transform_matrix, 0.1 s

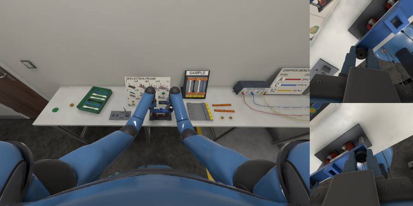R 593 -138 134, 0 0 -100, -38 -92 0, 24. L 593 33 134, 0 0 -100, -85 -53 0, 24. Base. Head 0 54. Camera 103 0 897, 59 0 -81, 0 -100 0
right matrix: 0.924 -0.382 0.002 0.593 -0.382 -0.924 -0.003 -0.138 0.003 0.001 -1.000 0.134; gripper: 0.024
left matrix: 0.534 -0.845 0.000 0.593 -0.845 -0.534 -0.002 0.033 0.002 0.001 -1.000 0.134; gripper: 0.024
base: 0.000 0.000 0.000
head: 0.001 0.942

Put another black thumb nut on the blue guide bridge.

right matrix: 0.643 -0.766 0.001 0.593 -0.766 -0.643 0.001 -0.137 0.000 -0.001 -1.000 0.132; gripper: 0.000
left matrix: 0.212 -0.977 -0.001 0.592 -0.977 -0.212 -0.002 0.033 0.002 0.001 -1.000 0.132; gripper: 0.000
